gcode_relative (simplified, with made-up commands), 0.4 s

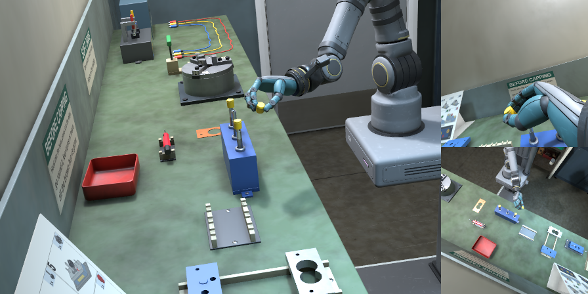R 454 292 196, 41 85 -32, 89 -31 33, 11, tips 13 28 104, 18 52 105, 4 51 105. Base. Camera 588 1508 685, -3 -90 -42, -99 8 -11

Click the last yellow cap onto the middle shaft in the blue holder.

G91 G1 X30.5 Y-53.1 Z3.5 A16.4 B4.6 C-24.0 S0.0
